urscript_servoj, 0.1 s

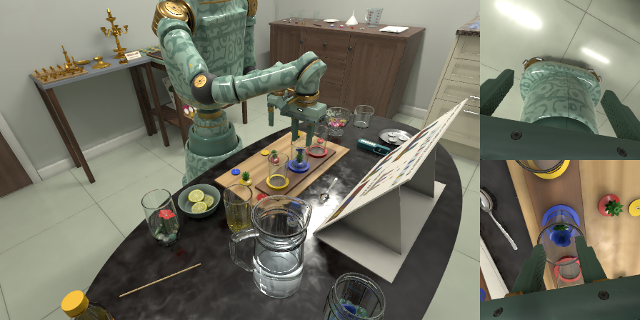R joints 64 30 -41 74 100 -133 -6, 588 -280 865, 0 0 -100, -98 17 0, 38. L joints 10 -1 -33 111 58 -146 92, 341 71 722, 0 0 -100, 0 -100 0, 110. Torso joints 283. Base. Camera 820 -968 1300, -46 68 -58, 85 53 -5
servoj([1.1166, 0.5157, -0.7166, 1.2829, 1.7412, -2.3204, -0.1060]) # right
rq_move(168) # right
servoj([0.1767, -0.0144, -0.5729, 1.9393, 1.0189, -2.5549, 1.5973]) # left
rq_move(0) # left
set_torso([0.283])
set_base([0.000, 0.000, 0.0000])

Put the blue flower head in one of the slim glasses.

servoj([1.1417, 0.5434, -0.7291, 1.3048, 1.8138, -2.3699, -0.0703]) # right
rq_move(161) # right
servoj([0.1752, -0.0157, -0.5724, 1.9422, 1.0192, -2.5582, 1.5986]) # left
set_base([0.000, 0.000, -0.0001])
